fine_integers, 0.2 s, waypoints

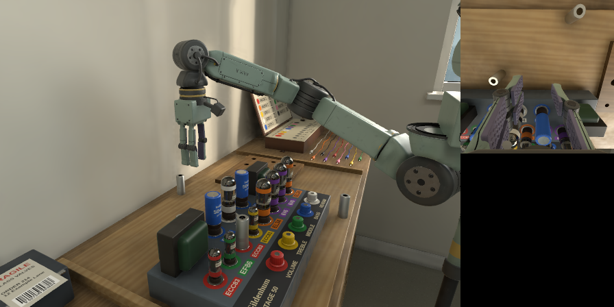R 753 152 187, -1 0 -100, 1 -100 0, 42. Base. Camera 339 727 432, 45 -83 -32, -88 -47 -1
75276,15152,18677,-31410,-87,110,4221,0,0,0

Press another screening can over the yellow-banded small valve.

79743,12281,17426,-31450,-95,-18,4222,-6,10,0
